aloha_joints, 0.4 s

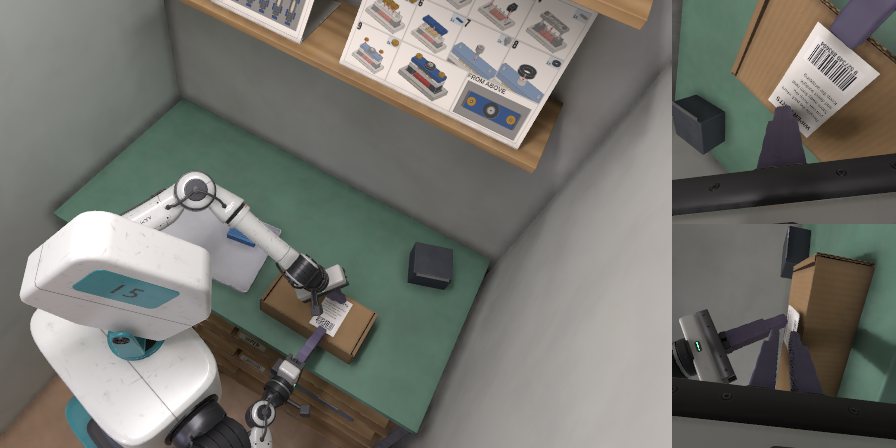R joints -24 38 -31 134 -60 -37 -13, 429 -166 918, 98 18 -11, -11 -2 -99, 14. L joints 103 -5 -117 78 -98 47 -29, 548 -135 911, 43 -26 -86, -74 45 -50, 0. Torso joints 365. Base. Camera -1 -392 2179, 47 29 -83, 68 -72 14
[1.805, -0.090, -2.051, 1.366, -1.713, 0.818, -0.513, 0.00, -0.416, 0.670, -0.537, 2.340, -1.039, -0.639, -0.221, 0.11, 0.365, 0.000, 0.000, 0.000]

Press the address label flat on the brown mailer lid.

[1.834, -0.084, -2.036, 1.400, -1.703, 0.837, -0.496, 0.00, -0.672, 0.923, -0.180, 2.392, -1.071, -0.542, 0.105, 0.11, 0.363, 0.000, 0.000, 0.000]
